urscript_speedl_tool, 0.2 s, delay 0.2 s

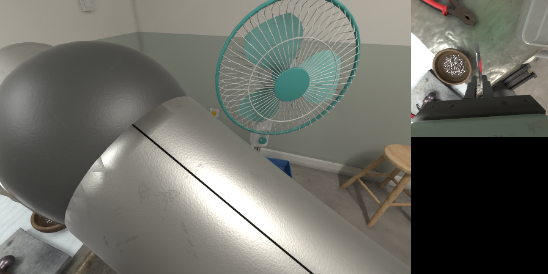R -312 373 332, 0 100 0, 83 0 56, 12. Base. Camera 473, 0 58 81, 100 0 0

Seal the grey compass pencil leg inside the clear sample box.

speedl(in_tool([-0.003, -0.003, 0.004, 0.00, 0.00, 0.32]), a=5)
rq_move(254)
set_base([0.000, 0.000, 0.00])
